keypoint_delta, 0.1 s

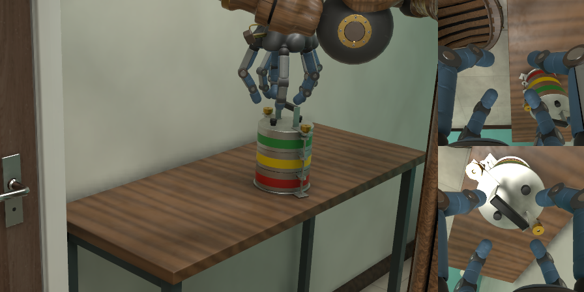R 196 449 1831, 0 100 0, -49 0 87, 98, tips 0 -59 179, 58 0 179, 0 58 179, -58 0 179. L 146 401 1572, 0 100 0, -100 0 -3, 69, tips 0 45 179, 45 0 179, 0 -44 178, -44 0 179. Camera 711, 1 32 95, 100 -4 0

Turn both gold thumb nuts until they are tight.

R500509499501500496497500504t500500500i500500500m500500500r500500500 L500500500504500501495500501t500500500i500500500m500500500r500500500
